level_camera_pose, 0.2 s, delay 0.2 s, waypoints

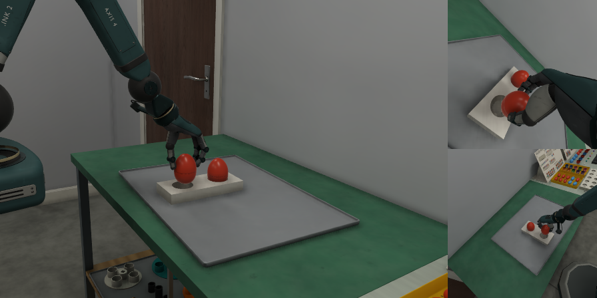R -89 339 1019, 1 100 0, 84 0 54, 49, tips 15 13 124, 24 77 125, 6 77 125. Base. Camera 440, 1 28 96, 100 -3 0
R478585505501600500584500554049t500500500i500500500m500500500 B500500500

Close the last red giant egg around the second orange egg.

R476586508500600501584500555035t503528494i498489498m499487496
